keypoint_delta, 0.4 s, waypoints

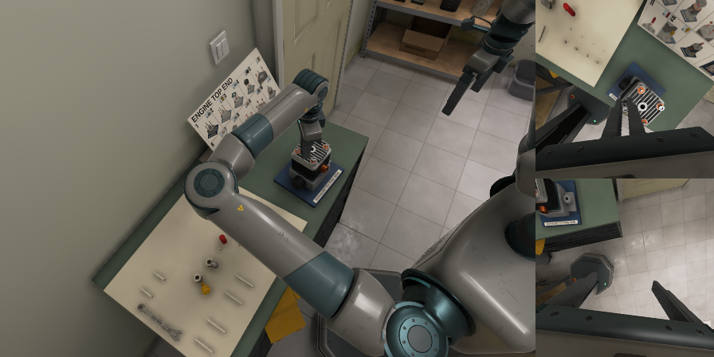R 525 661 648, 0 100 0, 79 0 62, 128. L 67 762 550, 0 100 -1, -17 0 99, 12. Base. Camera 988, -6 86 52, 100 6 0

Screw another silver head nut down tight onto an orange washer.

R501500500499500501499501501 L570503554500500487505500514 B500500500
